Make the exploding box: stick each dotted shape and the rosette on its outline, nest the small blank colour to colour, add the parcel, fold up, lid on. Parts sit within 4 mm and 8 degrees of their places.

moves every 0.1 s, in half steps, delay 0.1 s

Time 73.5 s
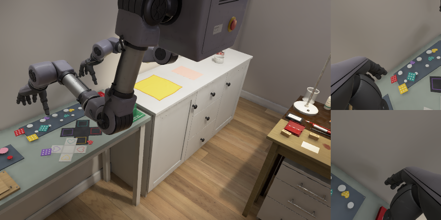C534 R415670565500600500422500563096t515488623i526605624m505606625r484606622l460602603e513610526 L388660476500600500578500437096t515512623i526395624m505394625r484394622l460398603e475624418

hold
L507498493
L519498485
L526500479
L528502477
L522502483
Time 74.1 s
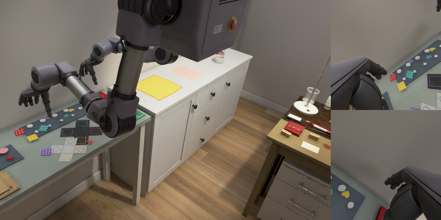C534 R415670565500600500422500563096t515488623i526605624m505606625r484606622l460602603e513610526 L392660473500600500578500437096t515512623i526395624m505394625r484394622l460398603e477624415

hold
hold
hold
hold
B500500497
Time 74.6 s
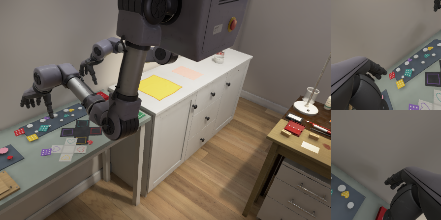C534 R415670565500600500422500563096t515488623i526605624m505606625r484606622l460602603e513610526 L394660471500600500578500437096t515512623i526395624m505394625r484394622l460398603e480624412

B501501488
B503503476
B505505462
B506506450
B507507441
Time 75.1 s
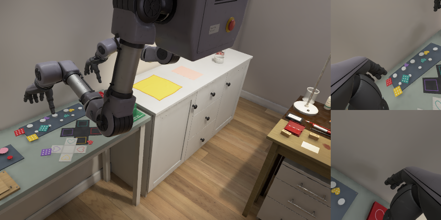C534 R422670573500600500427500569096t515488623i526605624m505606625r484606622l460602603e515610527 L393660482500600500573500431096t515512623i526395624m505394625r484394622l460398603e475624415

B509507433
B510508427
B510509422
B510509418
B510509417
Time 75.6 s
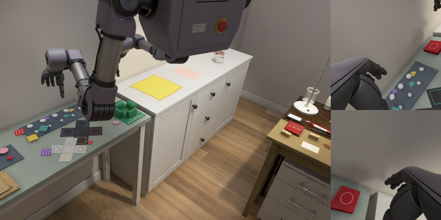C534 R446670598500600500447500585096t515488623i526605624m505606625r484606622l460602603e525610530 L396660517500600500553500415096t515512623i526395624m505394625r484394622l460398603e459624431

B510509418
B510509422
B509508426
B508507434
B507506443
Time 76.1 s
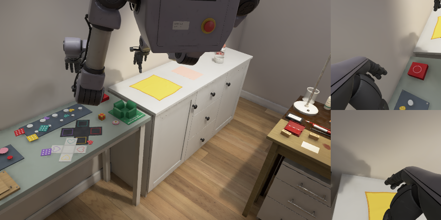C534 R480670618500600500472500596096t515488623i526605624m505606625r484606622l460602603e537610530 L409660553500600500528500404096t515512623i526395624m505394625r484394622l460398603e446624454

B506505454
B504504465
B502503479
B501501491
hold
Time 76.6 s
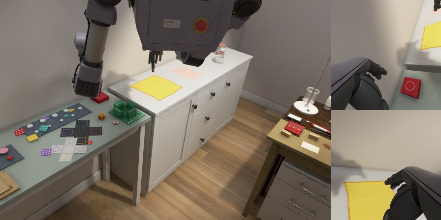C534 R498670623500600500485500599096t515488623i526605624m505606625r484606622l460602603e543610529 L419660569500600500515500401096t515512623i526395624m505394625r484394622l460398603e442624467

hold
hold
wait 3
Lm500507500r500502500
Lm500533494r502520501l502508504
Lm500556473r504552487l508536505
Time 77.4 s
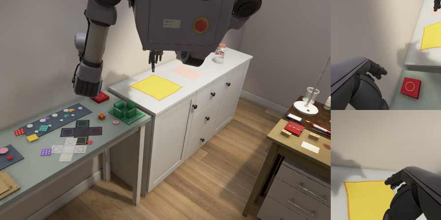C534 R498670623500600500485500599096t515488623i526605624m505606625r484606622l460602603e543610529 L419660569500600500515500401096t515512623i526395624m505394625r484394622l460398603e442624467

Li500501500m500552456r505562457l512560485
Lm500529460r503543447l511554458
Lm500509477r501516459l505529454
Lm500503492l501506472
Lm500501494r500500494l500499490
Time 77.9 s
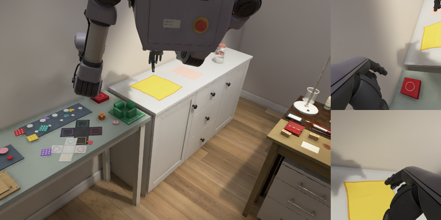C534 R498670623500600500485500599096t515488623i526605624m505606625r484606622l460602603e543610529 L419660569500600500515500401072t515512623i526396625m505456580r489460572l473463571e442624467

L499502499t500499500i499506501m500500496l500499496
L492508497t500495501i499509501l500499497
L482518492500498500500t500492501i499511501
L467532484500496500500t500490501i499511499
L451546477500494500500t500489501i499511494
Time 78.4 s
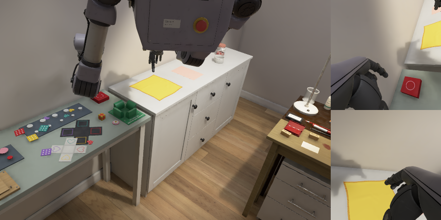C534 R498670623500600500485500599096t515488623i526605624m505606625r484606622l460602603e543610529 L417662568500600500515500401062t515508624i525405626m505457575r489460566l473462560e440623466

L440552470500494500500t500489496i499511489
L435554470500492500500t500489491i499510486
L431554469500492500500t500489487i499509490
L433556469500492500500t500490487i500504494
L438556470500492500500t500491492i500504499
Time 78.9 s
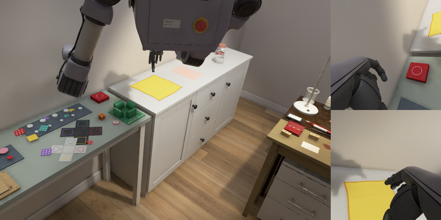C534 R498670623500600500485500599096t515488623i526605624m505606625r484606622l460602603e543610529 L402674561500600500521500402035t515490617i524423611m505457575r489460566l473462560e429619460

L444560475501494501500t500496496i500502500
L458562481501496501500t500497499i500502500
L475562488
L489562494500498500500
L496564498
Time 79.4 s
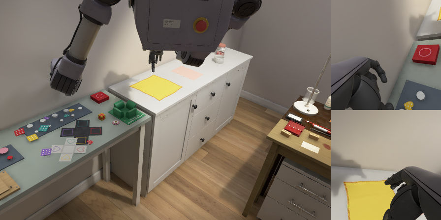C534 R498670623500600500485500599096t515488623i526605624m505606625r484606622l460602603e543610529 L390690556501600500526500403025t515481609i523426610m505457575r489460566l473462560e425618460

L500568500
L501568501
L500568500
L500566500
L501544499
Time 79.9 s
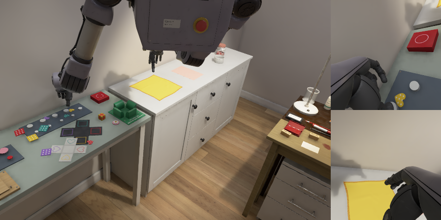C534 R498670623500600500485500599096t515488623i526605624m505606625r484606622l460602603e543610529 L389707555501600500526500403024t515481609i523427610m505457575r489460566l473462560e430620470

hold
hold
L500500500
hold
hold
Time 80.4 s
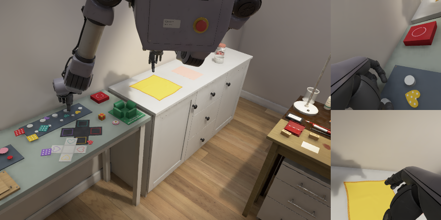C534 R498670623500600500485500599096t515488623i526605624m505606625r484606622l460602603e543610529 L390712555500600500526500403024t515481609i523427610m505457575r489460566l473462560e432621474

L503498497500496500500
L510496496500490500500
L519498491499482501500
L527498488499476501500
L535500487500472500500
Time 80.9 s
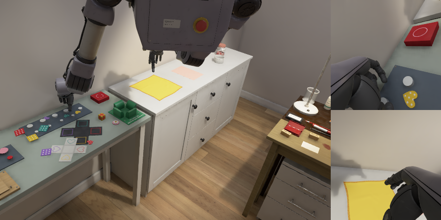C534 R498670623500600500485500599096t515488623i526605624m505606625r484606622l460602603e543610529 L391712554500600500532500405024t515481609i523427610m505457575r489460566l473462560e434622472

L533502486500474500500
L524502491501480501500
L514502495501486501500
L506502497
hold
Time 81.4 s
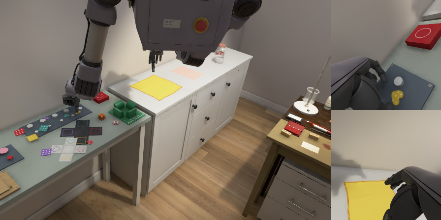C534 R498670623500600500485500599096t515488623i526605624m505606625r484606622l460602603e543610529 L398712552500600500549500413024t515481609i523427610m505457575r489460566l473462560e442624468

hold
hold
L501514499
L501526499500498500500
L503530500
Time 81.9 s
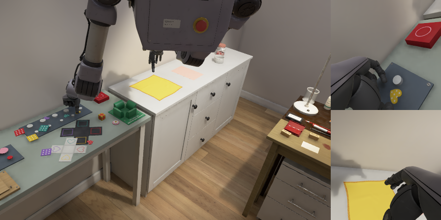C534 R498670623500600500485500599096t515488623i526605624m505606625r484606622l460602603e543610529 L398714551500600500551500414024t515481609i523427610m505457575r489460566l473462560e442624468

L501524501
L500518500
L499510499
L500504500
hold
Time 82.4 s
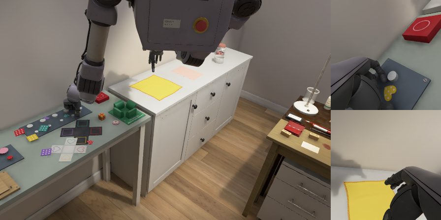C534 R498670623500600500485500599096t515488623i526605624m505606625r484606622l460602603e543610529 L399719552500600500552500414024t515481608i523427609m505457575r489460566l473462560e443624473

hold
Lt500499500i500501500
Lt500496500i500504500
hold
Lt500496500i500504500
L499502499i500504500
Li500504501
Lt500498501i500504501
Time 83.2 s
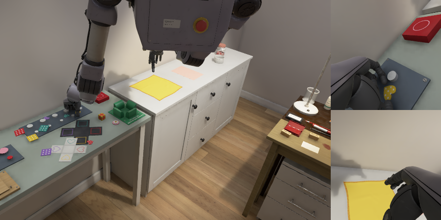C534 R498670623500600500485500599096t515488623i526605624m505606625r484606622l460602603e543610529 L399719552500600500552500414017t516476608i523432609m505457575r489460566l473462560e443624473

Lt500497501i500504501
Lt500497500i500505500
Lt500497500i500505500
Lt500501500i500501500
Lt500497499i500503498m500500498r500500498l500500499
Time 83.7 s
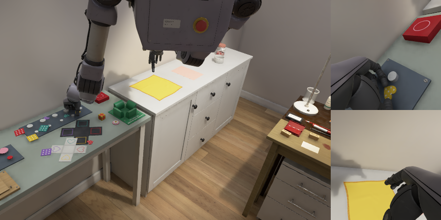C534 R498670623500600500485500599096t515488623i526605624m505606625r484606622l460602603e543610529 L399718552500600500552501414013t516475609i522437610m505457575r489460566l473462560e443624473

Li500503498m500500497r500500497l500500497
Lt500495499i499505498m500500497
Lt500496499m500500497r500500497
Lm500500497r500500497l500500498
hold
Lm500500497r500500497l500500498
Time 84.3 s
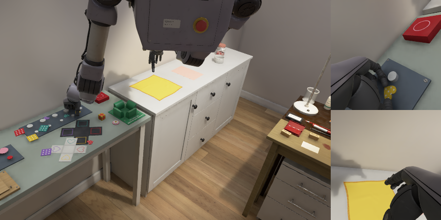C534 R498670623500600500485500599096t515488623i526605624m505606625r484606622l460602603e543610529 L399718552500600500552500414013t516474608i522437610m505457570r489460562l473462556e443624473

L500498497
L500492497m500500497r500499498l500499498
L500484500
L499478499
L501474486500504500500m500499498r500499499l500499499
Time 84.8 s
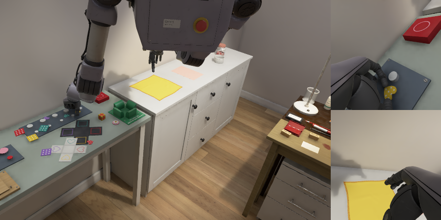C534 R498670623500600500485500599096t515488623i526605624m505606625r484606622l460602603e543610529 L399717551499600500552500414012t515474609i522437610m505457566r488459559l473462554e443624471

L506472465499510499500
L510472434499520499500
L514476403500528500500
L517486379500534500500
L519492369501538499500
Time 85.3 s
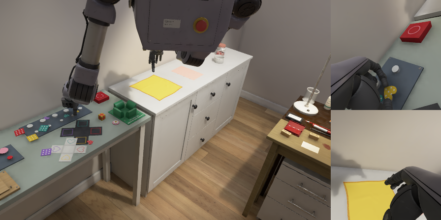C534 R498670623500600500485500599096t515488623i526605624m505606625r484606622l460602603e543610529 L400710539499600500541500409013t515474609i522437610m505456564r488458558l472461553e440622453

L517496368501540499500
L517500365500540500500
L517502365499540499500
L519504366499538499500
L515504383500534497500
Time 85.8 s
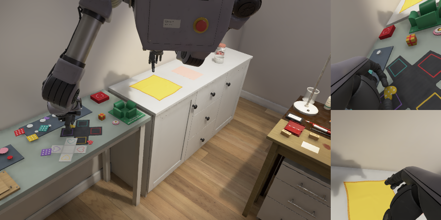C534 R498670623500600500485500599096t515488623i526605624m505606625r484606622l460602603e543610529 L405709505499600500507500400013t515474609i522437610m505456564r488458558l472461553e431607426

L515506394500532497500
L511506403499528499500
L510508407499526499500
L511510411499526499500
L506512429500522500500
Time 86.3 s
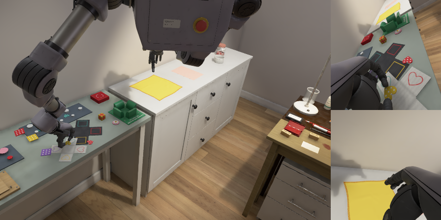C534 R498670623500600500485500599096t515488623i526605624m505606625r484606622l460602603e543610529 L409710480500600500483500402013t515474609i522437610m505456564r488458558l472461553e419592417

L505514446500516500500
L503512470500510497500
L500506489
hold
hold
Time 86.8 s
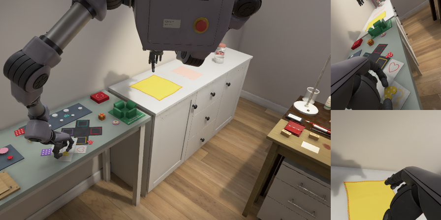C534 R498670623500600500485500599096t515488623i526605624m505606625r484606622l460602603e543610529 L410713466500600500468500405013t515474609i522437610m505456564r488458558l472461553e415590418

L499504499
L499512501500504500500
L500522503500508500500
L501526501500508500500
L501522501
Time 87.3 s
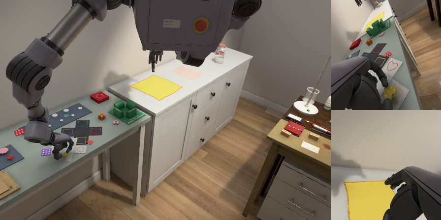C534 R498670623500600500485500599096t515488623i526605624m505606625r484606622l460602603e543610529 L410715466500600500466500406013t515474609i522437610m505456564r488458558l472461553e416592419

L500514500
L500508500t501497499i500504499
Lt500499500i500501500
L500502500t500501500i500499500
hold
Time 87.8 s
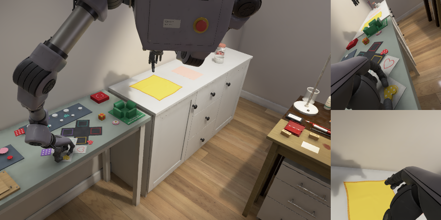C534 R498670623500600500485500599096t515488623i526605624m505606625r484606622l460602603e543610529 L410719466500600500464500407013t516474609i522437610m505456564r488458558l472461553e418596421

Lt500502500i500498500
Lt500503500i501495500m500501504r500501503l500501503
Lt500505500i501492499m500500506r500501505l500501504
Lt500503500m500501507r500501506l500501505
Lt500501500i500497500m500500506r500501505l500501504
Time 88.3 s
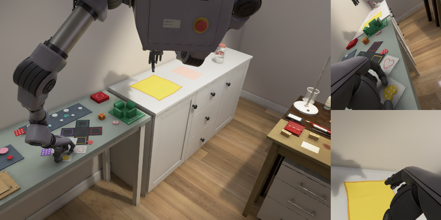C534 R498670623500600500485500599096t515488623i526605624m505606625r484606622l460602603e543610529 L410719466500600500464500407019t515478609i523432610m505456568r488459560l473461555e418596421

hold
Lr500500502
L500494500m500500501l500500501
L500488497499500501500r500500501
L498488489488500505500
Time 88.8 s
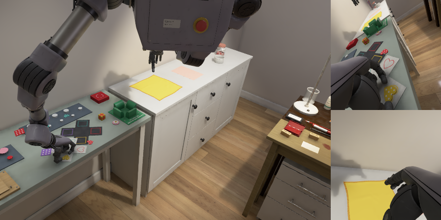C534 R498670623500600500485500599096t515488623i526605624m505606625r484606622l460602603e543610529 L410719466500600500464500407021t515479609i523429610m505456573r489460565l473462559e418596421

L492492483478500509500
L491494481471500510500
L488494481470500511500
L489496485477498510500
hold
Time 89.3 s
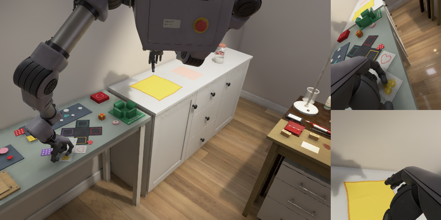C534 R498670623500600500485500599096t515488623i526605624m505606625r484606622l460602603e543610529 L409717462495599484464484408021t515479609i523429610m505457574r489460566l473462560e422594416

hold
hold
L501504499
L501508499
L500512500
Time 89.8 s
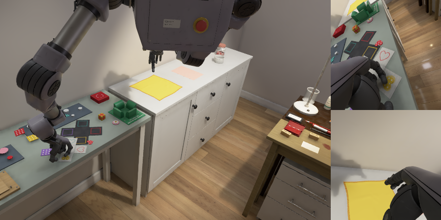C534 R498670623500600500485500599096t515488623i526605624m505606625r484606622l460602603e543610529 L408716460492597477465476409021t515479609i523429610m505457574r489460566l473462560e424594415

L499512501
Li500499500
L499506499
Li500497502
hold
